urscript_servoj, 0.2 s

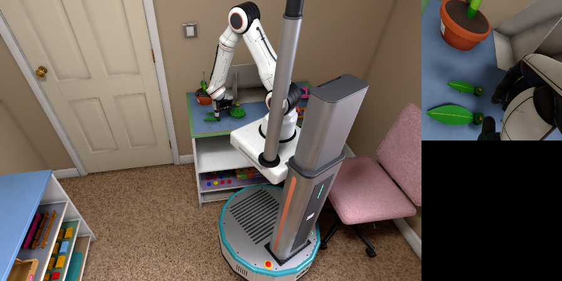R joints -16 32 131 -101 38 141, 528 18 806, 0 0 -100, 66 -75 0, 13, tips 25 42 155, 25 91 156, 9 62 105, -14 57 94, -31 55 85. Torso joints 576. Base. Camera -574 730 1766, 64 -37 -67, -53 -85 -4
servoj([-0.2802, 0.5521, 2.2909, -1.7714, 0.6710, 2.4664])
rq_move(231)
set_thumb([0.025, 0.042, 0.155])
set_index([0.025, 0.091, 0.156])
set_middle([0.009, 0.062, 0.105])
set_ring([-0.014, 0.057, 0.094])
set_little([-0.031, 0.055, 0.085])
set_torso([0.576])
set_base([0.000, 0.000, 0.0000])

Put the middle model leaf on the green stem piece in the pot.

servoj([-0.2723, 0.6160, 2.2751, -1.8655, 0.6579, 2.5599])
set_index([0.024, 0.091, 0.157])
set_middle([0.009, 0.061, 0.106])
set_little([-0.030, 0.055, 0.085])
